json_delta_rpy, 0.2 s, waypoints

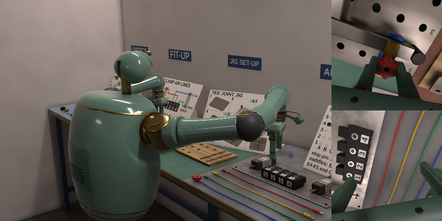R 480 -425 172, 0 -1 -100, -89 -45 0, 110. L 569 457 112, 0 0 -100, -10 99 0, 32. Base. Camera -697 -1320 707, 58 78 -25, 80 -60 -4

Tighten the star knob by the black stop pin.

{"right": {"position": {"x": 0.0, "y": 0.2, "z": 0.1}}, "left": {"position": {"x": -0.4, "y": 0.3, "z": -0.6}, "rotation": {"roll": 0.0, "pitch": 0.0, "yaw": -1.0}, "grip": 0.42}}
